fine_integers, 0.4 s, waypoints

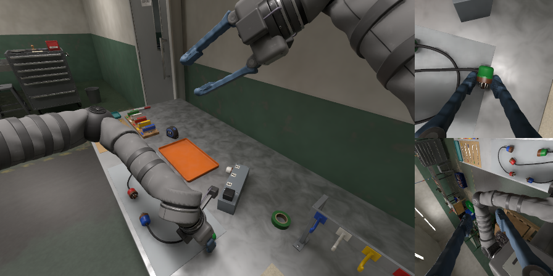R 517 50 499, -26 78 -57, -6 -61 -79, 50. L 481 -12 21, 30 -3 -95, -12 -99 0, 30. Camera 242 -210 589, 65 54 -53, 65 -76 2
51703,5035,49931,-21990,-809,3182,5017,48092,-1170,2129,30824,-1841,4818,3014

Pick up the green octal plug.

51460,6043,48827,-21613,-734,3403,5017,48462,1790,7380,30837,-1811,4567,0
